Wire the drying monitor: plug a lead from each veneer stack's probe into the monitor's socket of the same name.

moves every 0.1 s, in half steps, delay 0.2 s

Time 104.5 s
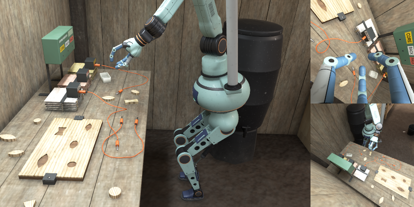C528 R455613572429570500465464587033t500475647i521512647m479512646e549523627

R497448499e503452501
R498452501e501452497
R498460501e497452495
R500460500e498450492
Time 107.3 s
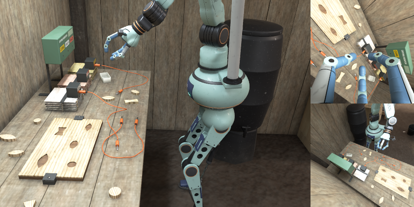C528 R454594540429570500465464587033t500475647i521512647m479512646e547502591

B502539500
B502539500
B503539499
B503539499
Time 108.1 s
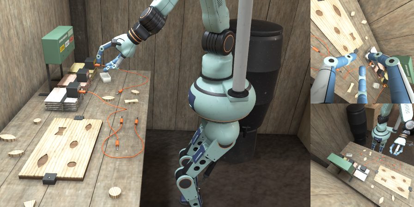C528 R453594506429570500465464587033t500475647i521512647m479512646e546502557

B502534500
B502532499
B502530499
B502528500
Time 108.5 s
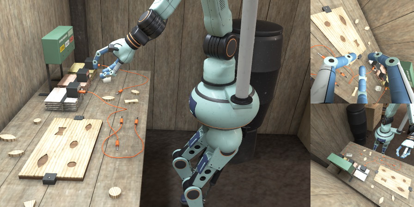C528 R452594493429570500465464587033t500475647i521512647m479512646e546502546

B502525500
B502522500
B502520500
B501517500
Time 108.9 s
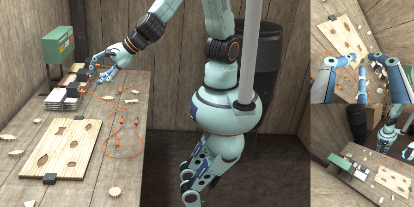C528 R452594481429570500466464587033t500475647i521512647m479512646e545502533

B501513500
B500510500
B500507500
B500504500
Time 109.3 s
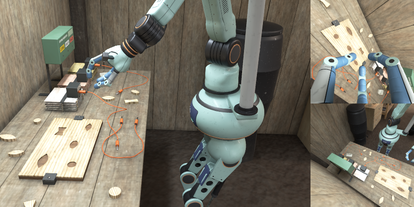C528 R452594473429570500466464587033t500475647i521512647m479512646e545502525

hold
hold
hold
hold
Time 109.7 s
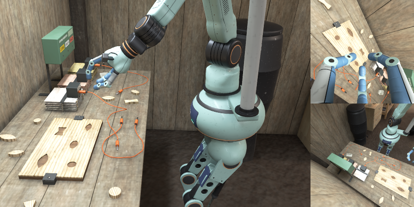C528 R452594471429570500466464587033t500475647i521512647m479512646e545502524

hold
R503508505500506500500
R505518513500512500500
R508532521501522497500
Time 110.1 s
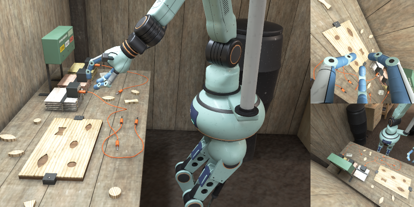C528 R452594472429570501466464587033t500475647i521512647m479512646e545502524

R510542529501530497500
R513548534502534499500
R515550538503536501500
R516552539503538501500
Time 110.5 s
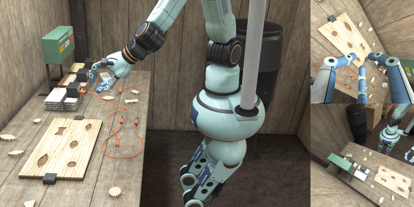C528 R453602477431571513481465592032t500475647i521512647m479512646e541505519

R516550539503538501500
R516550539503538501500
R516552539503538501500
R516552539501538502500
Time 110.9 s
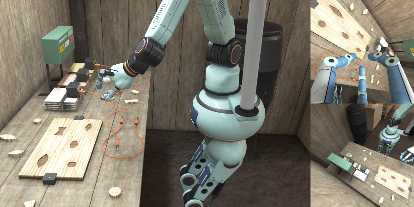C528 R457613486437570533508463593032t500475647i521512647m479512646e536509512

R515550538502538503500
R515552538502538503500
R513554539503538501500
R513554539503538501500
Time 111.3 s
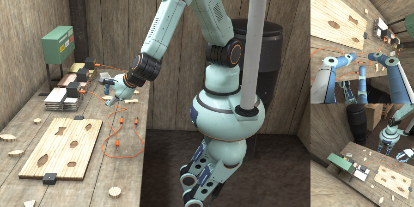C528 R461624495448569550534463586032t500475647i521512647m479512646e529516506

R511556535501538502500
R511556535501538502500
R509556534501538502500
R508558533501538502500
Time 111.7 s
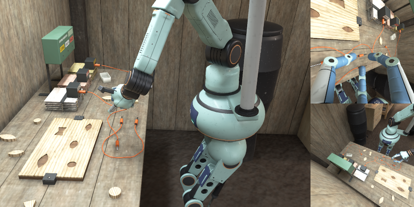C528 R464637503464568563557463573032t500475647i521512647m479512646e520525501

R507558531500536500500
R506558529502536499500
R503550526501532502500
R503540521501524502500
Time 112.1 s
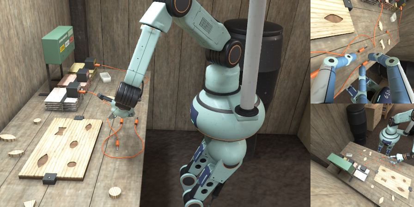C528 R466649511483568572576463553032t500475647i521512647m479512646e511537499

R503526512500516500500
hold
R501502502
R500500500
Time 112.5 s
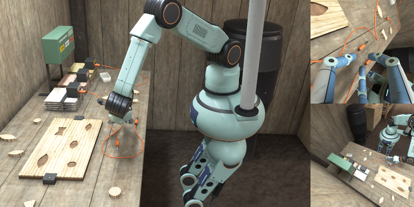C528 R466657515495567574584463540032t500475647i521512647m479512646e506543499

hold
Rt500505500i496497500m504498500
R499504505
R496508514t500506500i496497500
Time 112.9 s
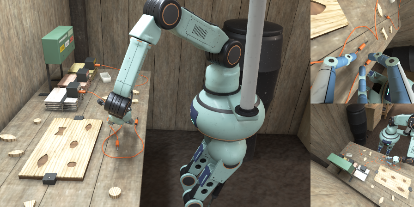C528 R466657515495567574584463540031t500476647i520512647m479512646e506542499

R495516526t500502500m501499500
R493522536501500502500t500507497i491495496m508495497
R492526542t500501500i499500500m502499500
R492528542
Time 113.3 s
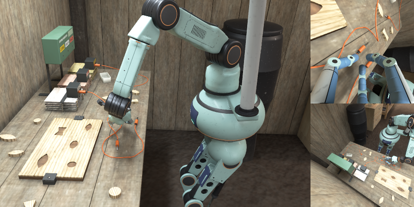C528 R465660520494567574584463540020t500483646i515508646m484509646e504544501

R493526536
R497524527
R498522520500502500500t500499500
R500518512
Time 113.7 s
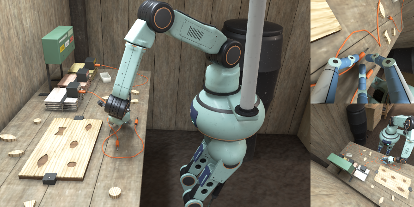C528 R464666528494567574584463540019t500483647i515509647m485509646e500547504

R499510505
R501506502
hold
Rt500498501
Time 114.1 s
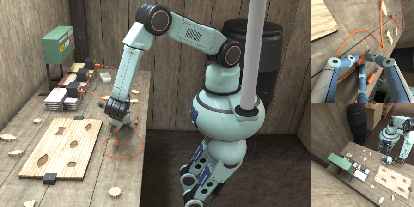C528 R464668529495567574584463539019t500483646i515509647m485509646e499549505

R501504502
hold
Rt500497502
Rt500499501m506496500
